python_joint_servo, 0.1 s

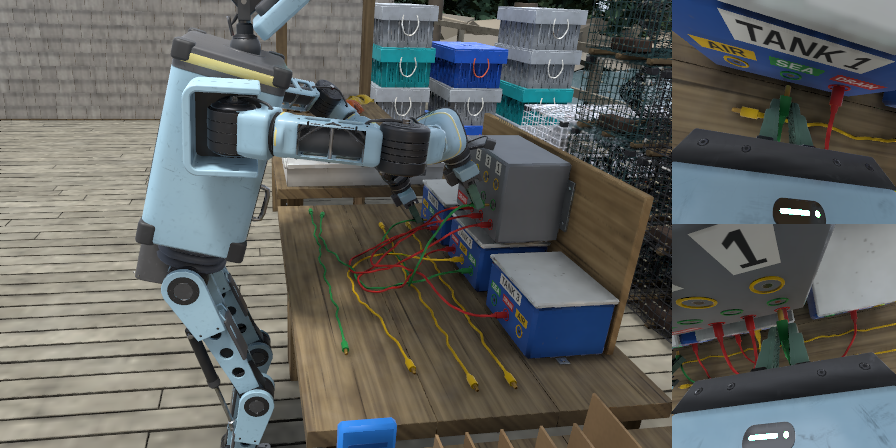R joints 102 22 -93 83 -119 73 -114, 624 -94 259, 48 -1 -88, 0 -100 1, 14. L joints 94 40 -119 78 -126 35 -113, 601 311 53, 49 1 -87, 1 -100 0, 14. Torso joints 484. Base. Camera 72 -1358 738, 14 91 -38, 99 -14 3
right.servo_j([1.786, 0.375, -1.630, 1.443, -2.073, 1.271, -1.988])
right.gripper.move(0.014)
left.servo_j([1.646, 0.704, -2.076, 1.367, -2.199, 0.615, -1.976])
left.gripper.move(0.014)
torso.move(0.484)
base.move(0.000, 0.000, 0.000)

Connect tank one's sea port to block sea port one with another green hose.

right.servo_j([1.784, 0.368, -1.632, 1.424, -2.080, 1.259, -1.995])
right.gripper.move(0.000)
left.servo_j([1.652, 0.690, -2.082, 1.337, -2.147, 0.605, -2.027])
left.gripper.move(0.000)
